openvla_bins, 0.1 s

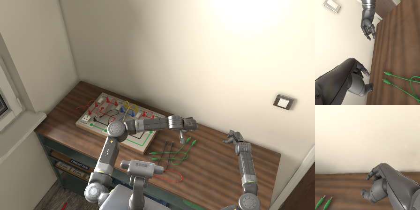R 408 199 1725, -49 20 85, 67 -54 51, 17, tips 15 24 124, 15 70 125, 6 43 74, -10 40 66, -22 40 59. L 188 152 1728, -3 36 93, -97 23 -12, 12, tips 15 -28 125, 15 -65 125, 7 -44 74, -10 -40 66, -21 -39 60. Base. Camera 2364, 2 -68 -74

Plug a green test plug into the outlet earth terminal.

128 128 128 128 128 128 46 128 128 128 128 128 128 128 128 128 128 128 128 128 128 128 132 130 132 135 135 138 32 128 128 128 128 128 128 128 128 128 128 128 128 128 128 128 128 128 128
